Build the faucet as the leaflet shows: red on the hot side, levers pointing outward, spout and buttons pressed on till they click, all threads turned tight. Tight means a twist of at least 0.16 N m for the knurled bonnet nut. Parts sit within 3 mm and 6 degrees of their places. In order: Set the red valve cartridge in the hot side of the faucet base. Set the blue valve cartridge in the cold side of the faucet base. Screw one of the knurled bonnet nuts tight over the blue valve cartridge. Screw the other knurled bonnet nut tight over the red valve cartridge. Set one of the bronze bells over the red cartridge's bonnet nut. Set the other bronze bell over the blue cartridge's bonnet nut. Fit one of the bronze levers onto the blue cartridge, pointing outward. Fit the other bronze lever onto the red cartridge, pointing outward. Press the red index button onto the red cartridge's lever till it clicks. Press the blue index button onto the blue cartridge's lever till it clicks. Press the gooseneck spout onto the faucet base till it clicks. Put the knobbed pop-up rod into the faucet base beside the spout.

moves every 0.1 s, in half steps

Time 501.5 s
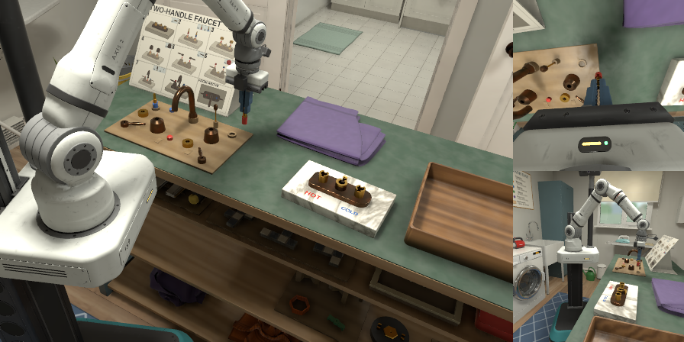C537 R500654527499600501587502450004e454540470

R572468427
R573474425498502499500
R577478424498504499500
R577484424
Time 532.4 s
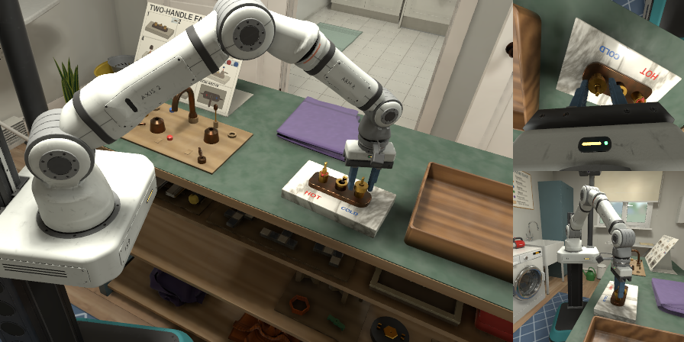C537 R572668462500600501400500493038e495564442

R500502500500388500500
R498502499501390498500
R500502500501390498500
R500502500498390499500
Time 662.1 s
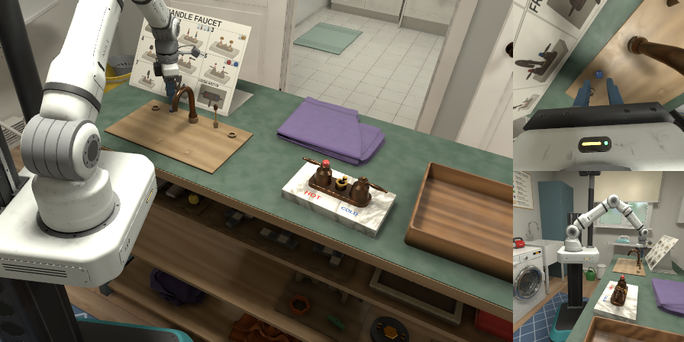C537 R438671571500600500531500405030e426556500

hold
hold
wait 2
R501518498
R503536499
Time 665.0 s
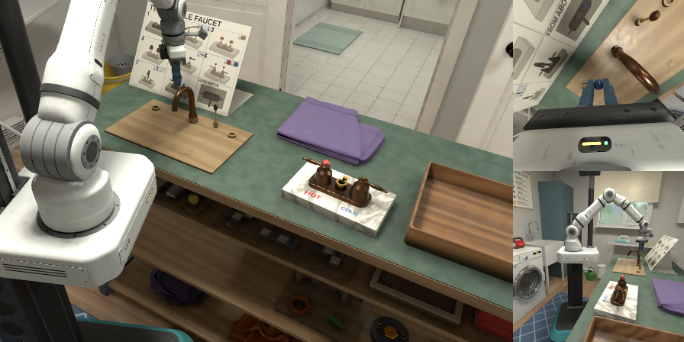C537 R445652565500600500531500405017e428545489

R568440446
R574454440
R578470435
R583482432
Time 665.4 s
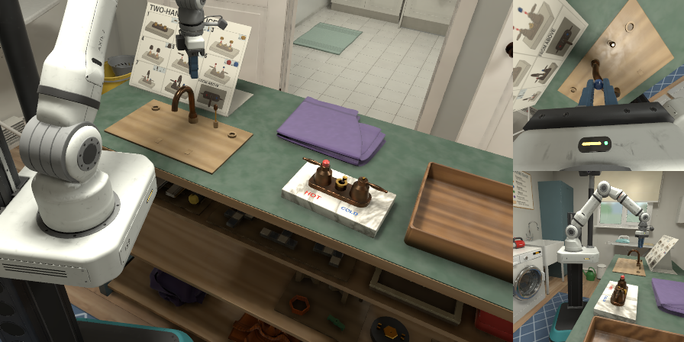C537 R461641552500600500531500405017e434537477

R585492431
R585498431
R584500430
R585500431
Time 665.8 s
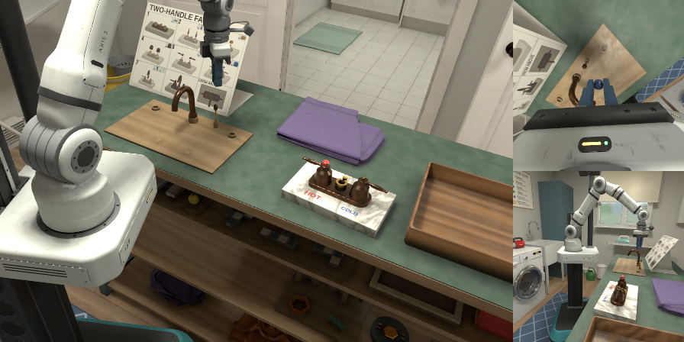C537 R480639537499600500531500405017e440534469

R585502431
R585502431
R584500430
R584500430
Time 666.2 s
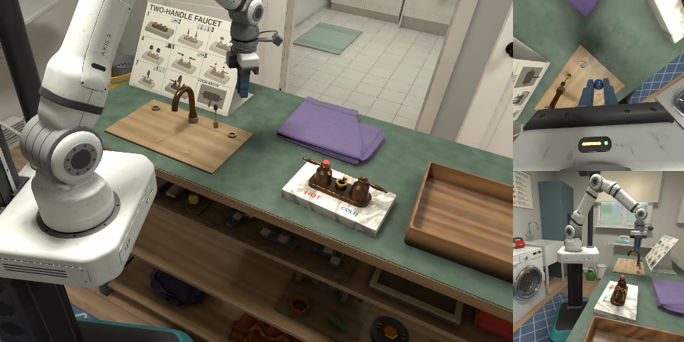C537 R498639522499600500531500405017e448533462

R584500430
R583502432
R585502433
R585500431
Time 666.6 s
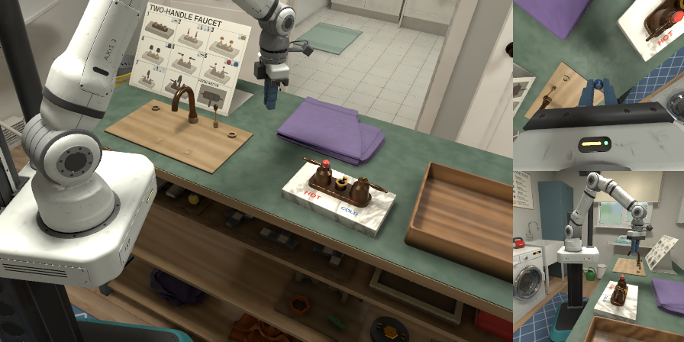C537 R516639507499600500531500405017e456534457

R584502430
R584500430
R584500430
R585502431
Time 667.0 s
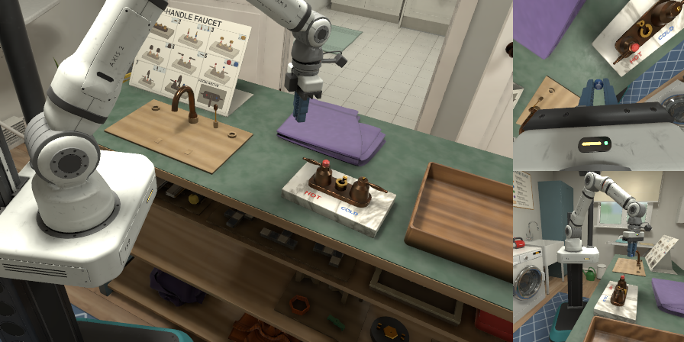C537 R535639492499600500531500405017e465537451

R585502431
R584502430
R584504430
R583506432
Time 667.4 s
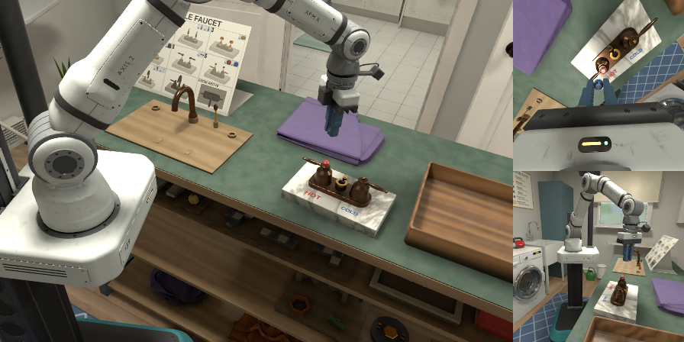C537 R553639477499600500531500405017e475543446

R580520434
R575538438
R560560450
R542574467
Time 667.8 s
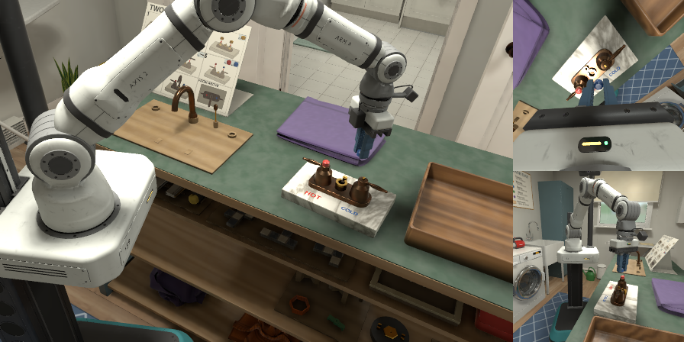C537 R569646464499600500531500405017e487553441

R522568484
R506548494
R501526498
hold
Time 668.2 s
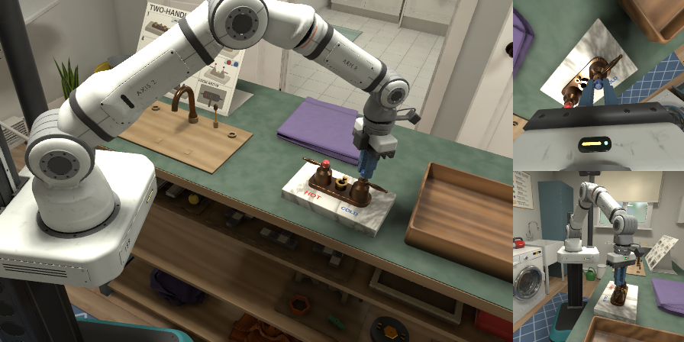C537 R572657461500600500531500405017e492559441

R500504500
hold
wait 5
R500508500
R500514500
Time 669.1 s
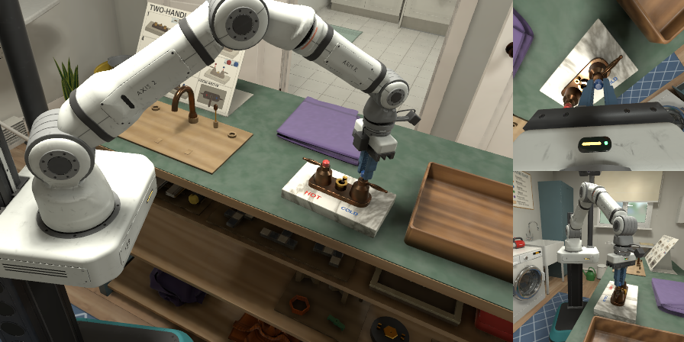C537 R572657461500600500531500405017e492559441

R500516500
R500516500
R500518500
R498518499
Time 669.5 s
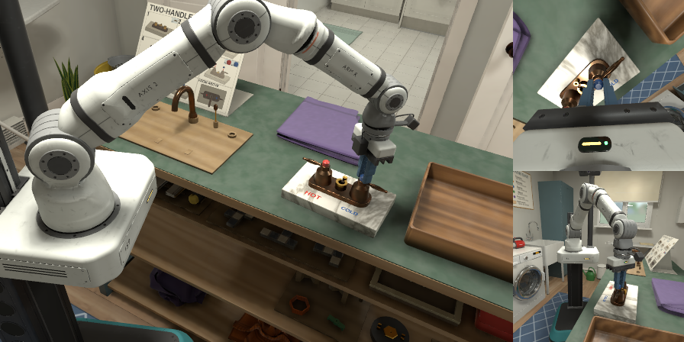C537 R573660461500600500531500405017e493561441

R498516499
R498514499500500500500
hold
hold
hold
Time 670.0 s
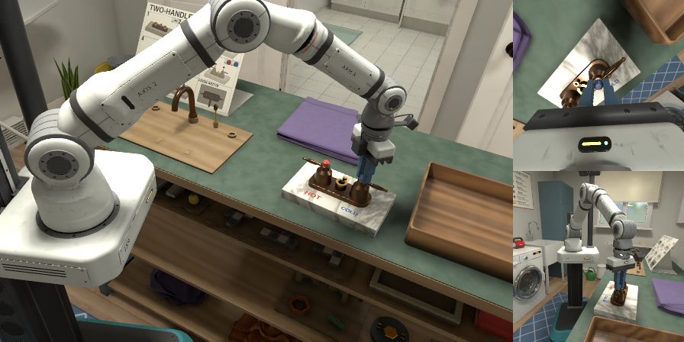C537 R572660462501600500531500405017e493561441

R500506500
R500498500
R500496500
R498496499
hold
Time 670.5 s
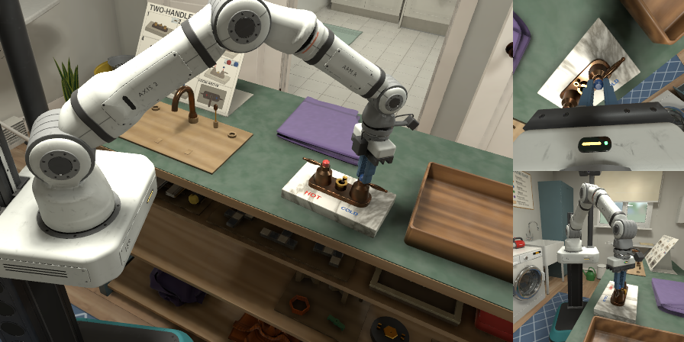C537 R573660462500600500531500405017e493560441

hold
R498496499500500500510
R498496499500500500509
hold
hold
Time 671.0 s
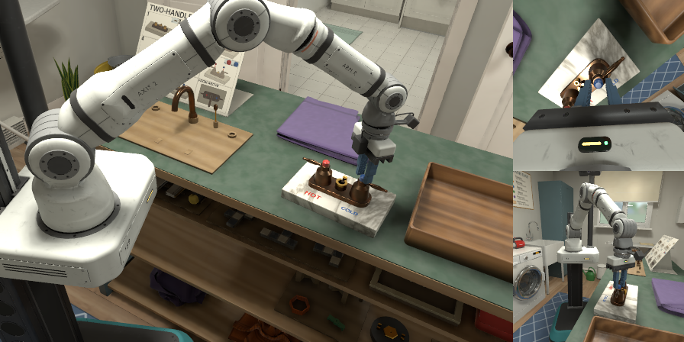C537 R572659461500600500531500405026e492560441

hold
R500504500
hold
hold
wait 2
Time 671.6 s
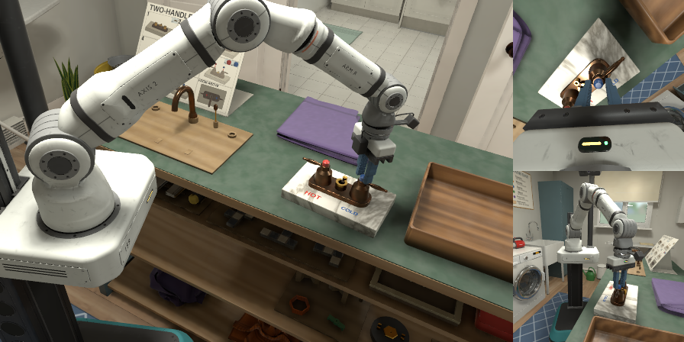C537 R572660461500600500531500405026e493560441

R495484503
R489464509500498500500
R466456527501492498500
R441460546501488498500
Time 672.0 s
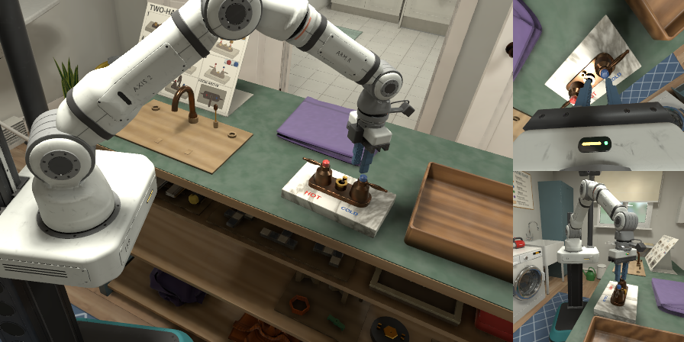C537 R567652465501600501534500406026e489555442

R427466558500486500500
R423472563500486500500
R421478563500486500500
R418480564501484498510
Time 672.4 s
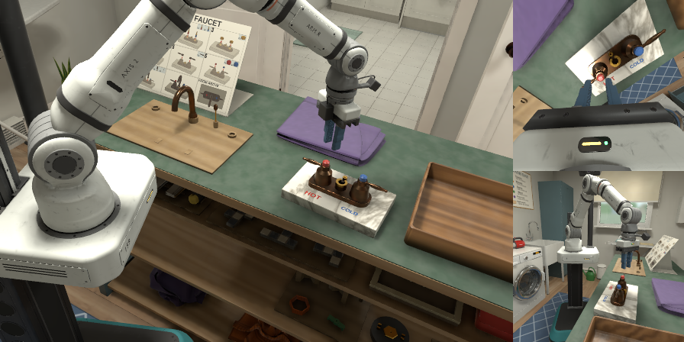C537 R550646479502600500544500410026e477545447

R418482564501484498500
R418484564500486500500
R418486564502486501500
R420486565502486501500
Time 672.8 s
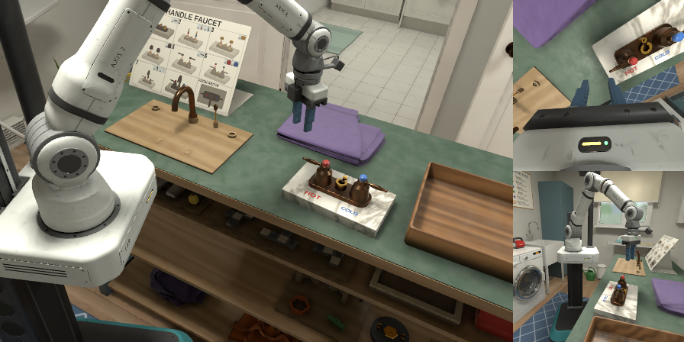C537 R535643491503600501553500415036e465537451

R418486564500486500500
R418488566500484500500
R418490566502484501500
R418490564502486501500
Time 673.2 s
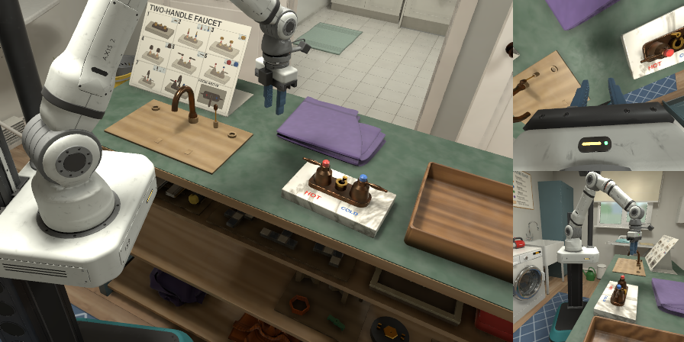C537 R515639507503600502563500423036e455533455

R418490564502486501500
R420492566502484501500
R418494566501484498500
R418494566501486498500
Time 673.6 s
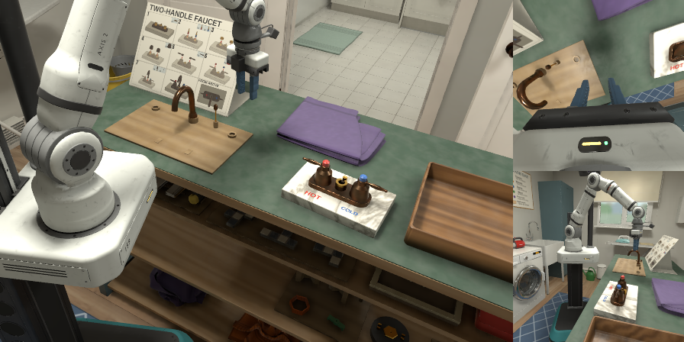C537 R497637521504600503572499430036e446531459

R418494564502486501500
R418496564502486501500
R418498566502486501500
R417500568502484501500
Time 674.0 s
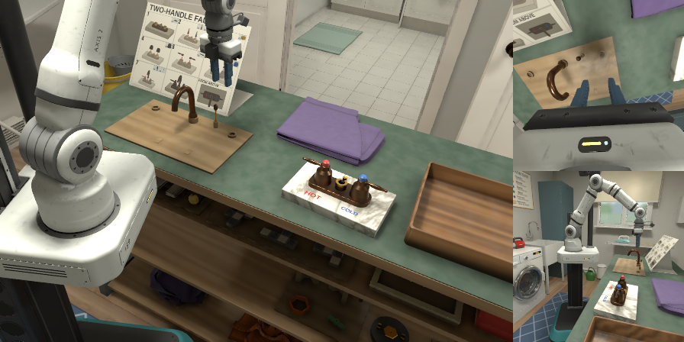C537 R479636536504600504579499438036e438531464

R418502566502484501500
R420506565502486501500
R423510563502486501500
R429514557500486500500
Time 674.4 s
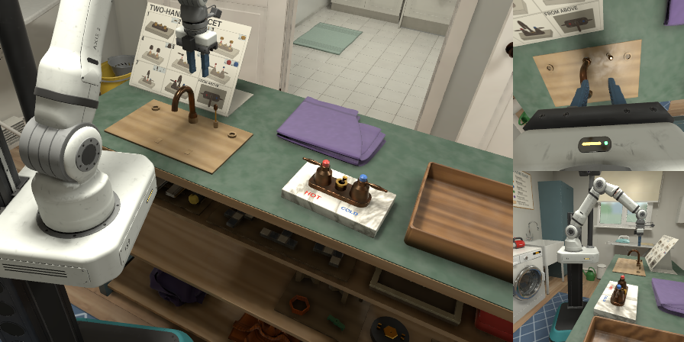C537 R464637548504600505584499446036e432533471

R449520540500490500500
R471522524502494501500
R488516511
R496506505
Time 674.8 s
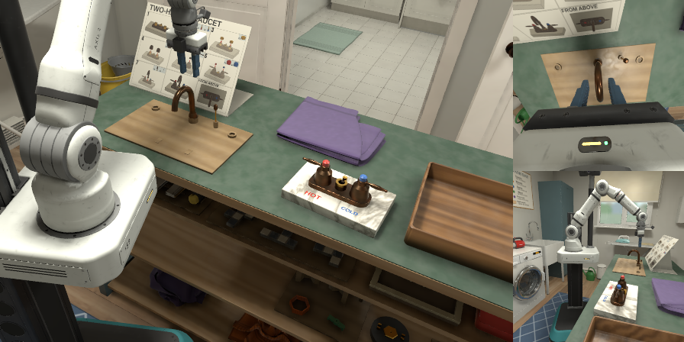C537 R456640554504600505587499451036e430535476

hold
hold
hold
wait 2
R500522500
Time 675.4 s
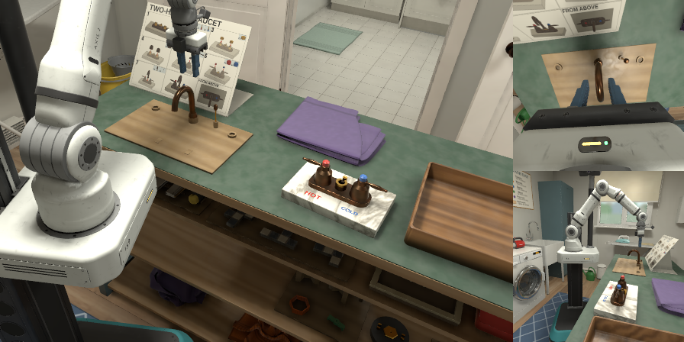C537 R456640554503600506587500451036e430535476

R502546501500498500500
R501562503
R501566503
R501568503
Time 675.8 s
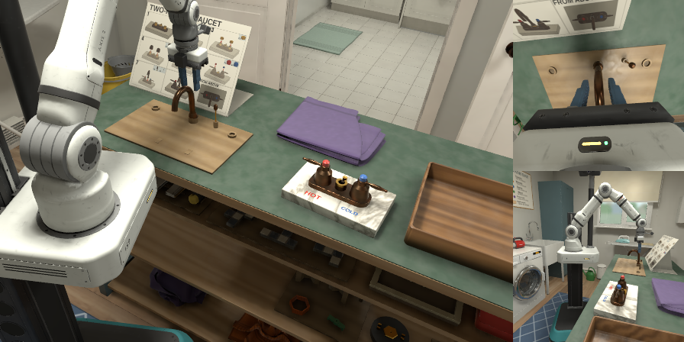C537 R456654555503600505588500452036e432539481

R503566503
R501554503
R499538502
R499520502
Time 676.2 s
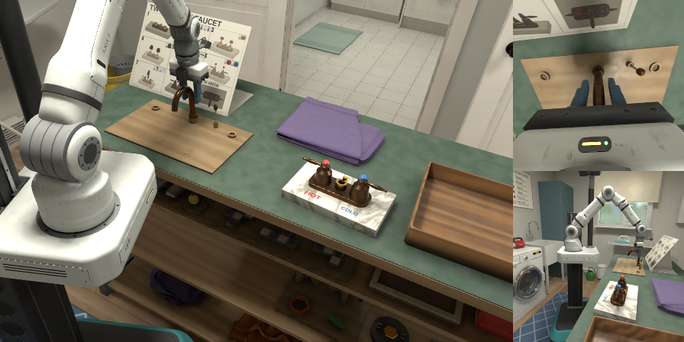C537 R457664555503600505587500452036e434544487

hold
hold
R501500498500500500464
hold
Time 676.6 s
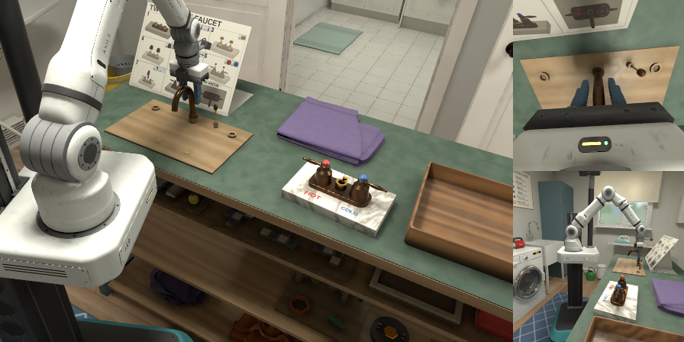C537 R457664556503600505587500452036e434545487

R500502500
hold
hold
hold
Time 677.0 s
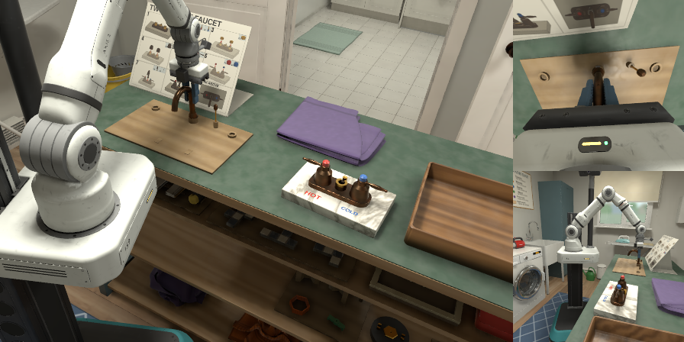C537 R457664556503600505587500452019e434545487

hold
hold
R500482500
R501458498
R504436495
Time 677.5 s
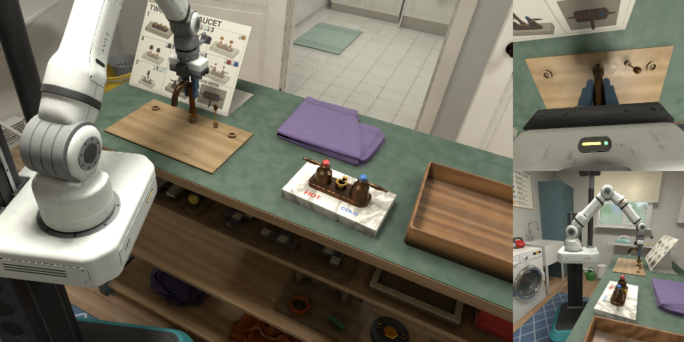C537 R457658555503600505587500452019e433543485

R511424487
R528420471499502502500
R548424455
R567442442497502501500
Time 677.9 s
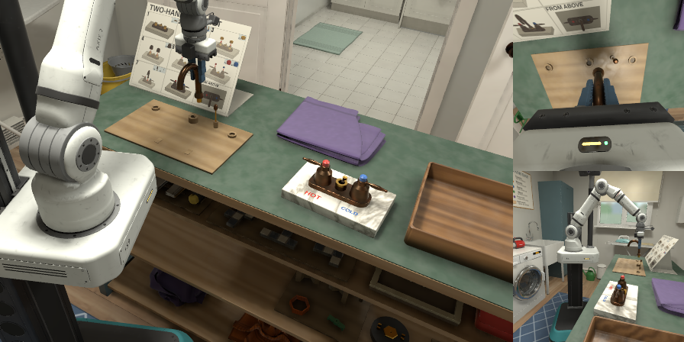C537 R464641548503600506587501451019e433535474

R578462433
R584480430
R586490429498502499500
R586492429
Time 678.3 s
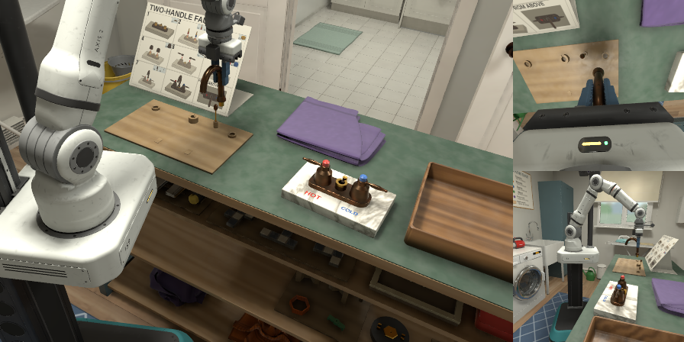C537 R483636533502600505586500450019e439531464

R586494429497502501500
R586494429
R588492430
R588492430496502499500
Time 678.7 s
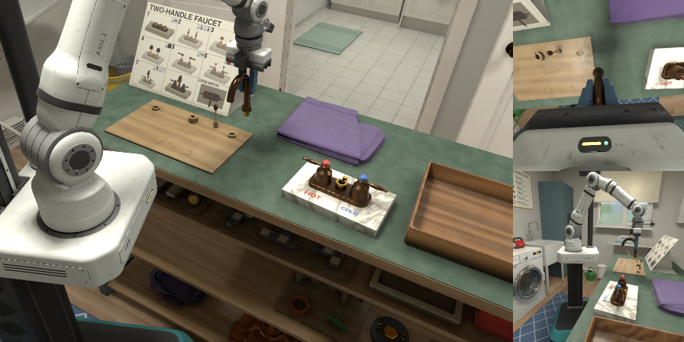C537 R502634518501600504586501449019e445530458

R587492427
R586494429
R586492429
R586494429497502501500
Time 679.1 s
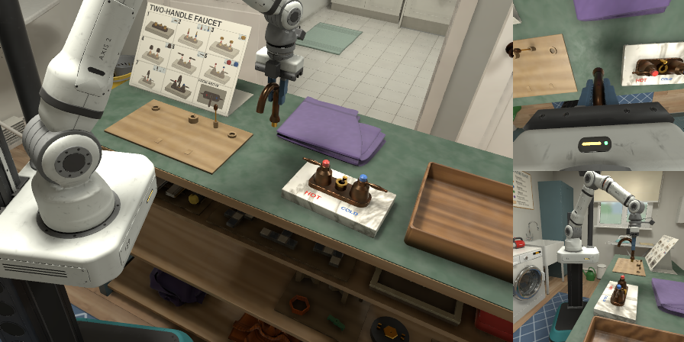C537 R520632502501600503586501448019e453531452

R586494429
R588492430498502499500
R586492429
R586494429498502499500
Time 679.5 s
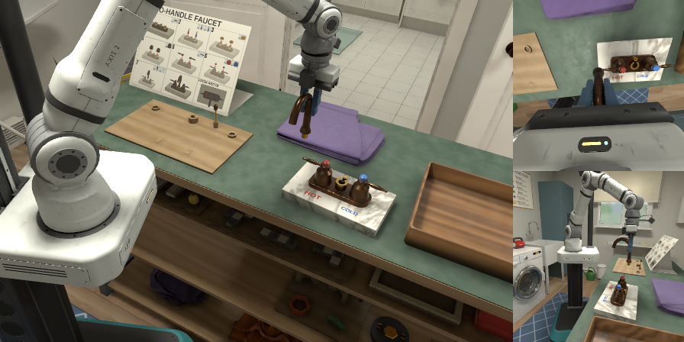C537 R539631487501600502585501447019e462535448

R586498429
R585510431
R580526434498502499500
R563552447
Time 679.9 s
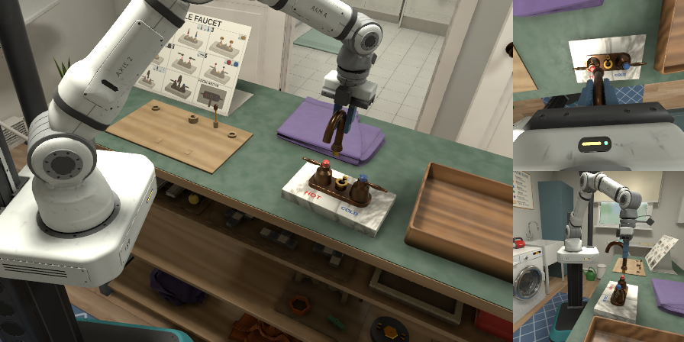C537 R557634472500600502584501446019e474542443

R546572462498500499500
R523568480498500499500
R509550492
R501526498
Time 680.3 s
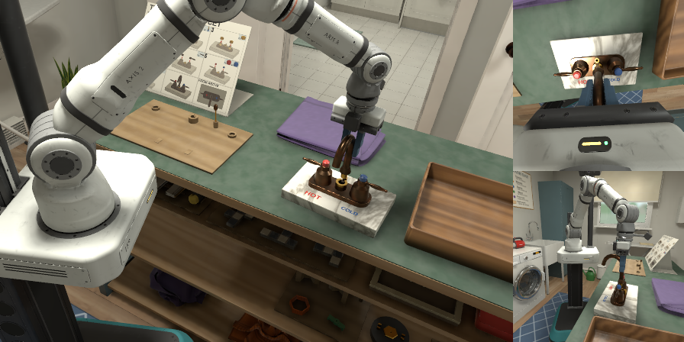C537 R562647468500600501584500446019e482549443

hold
hold
hold
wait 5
R497512501497500501500
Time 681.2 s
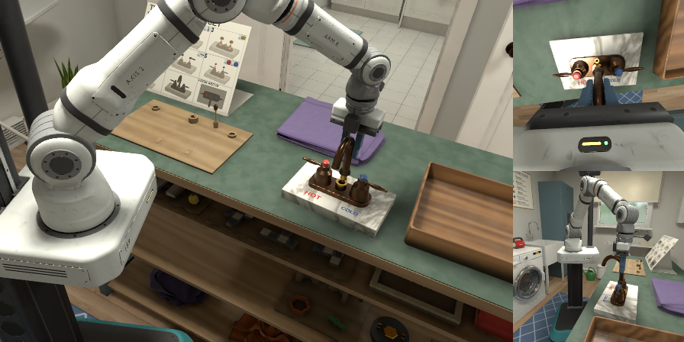C537 R562647468500600501584500446019e482549443

R497524501497502501500
R497526501
R498522499
R498524499
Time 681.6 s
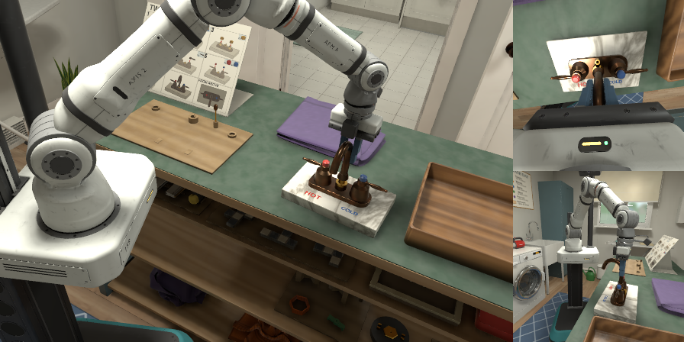C537 R562652468500600500584500446019e484551444

R500528500
R500528500
R500524500
R498526499
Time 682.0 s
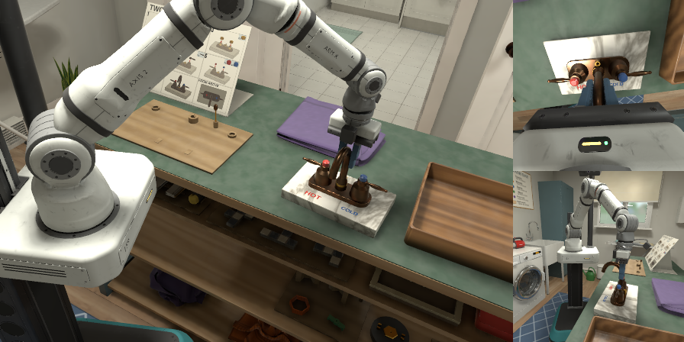C537 R562655469500600500584500445019e485552444

hold
hold
R498518499
R500510500
R500504500
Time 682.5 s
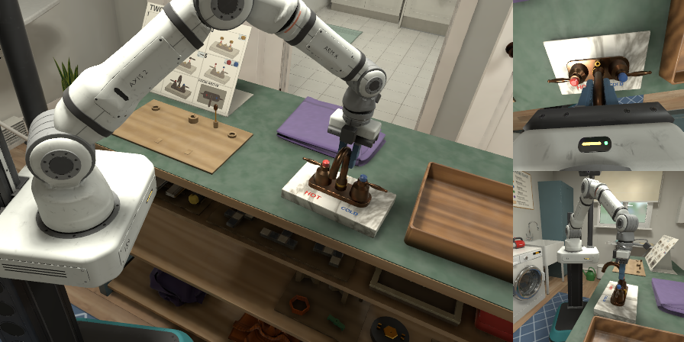C537 R562655469500600500584500445019e485552444

R500498500
R500496500
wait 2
R500498500500500500510
R500498500500500500509
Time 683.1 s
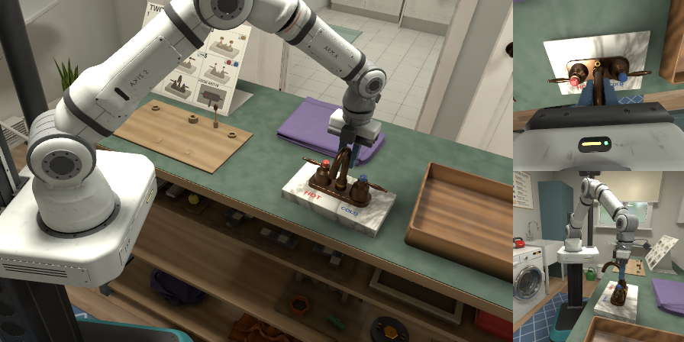C537 R562655469500600500584500445019e485552444

hold
hold
R498502499
hold
hold
